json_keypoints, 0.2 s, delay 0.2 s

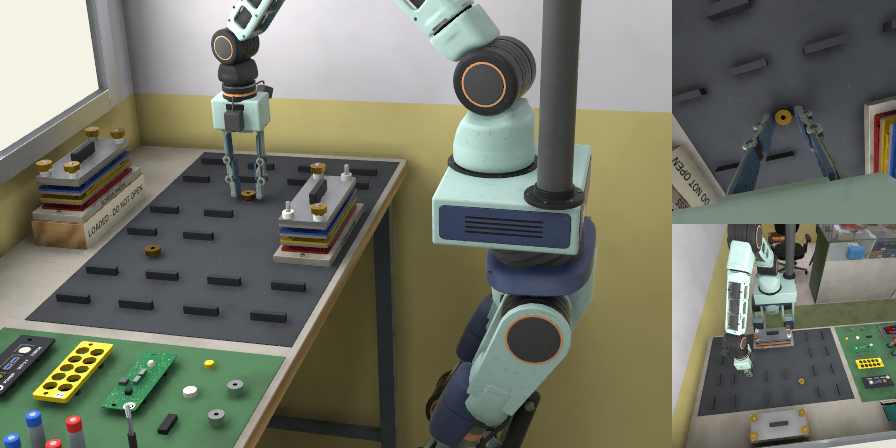R 522 -133 29, 0 0 -100, -100 -2 0, 38. Base. Camera -194 1584 776, 27 -87 -41, -96 -28 -5
{"arm": {"points": [521.9, -132.6, 149.1, 551.2, -132.2, 29.2, 493.3, -133.3, 29.0]}, "base": [0.0, 0.0, 0.000]}

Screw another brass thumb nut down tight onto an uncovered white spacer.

{"arm": {"points": [521.8, -132.5, 144.1, 551.2, -132.2, 24.2, 493.3, -133.3, 24.0]}, "base": [0.1, -0.1, 0.000]}
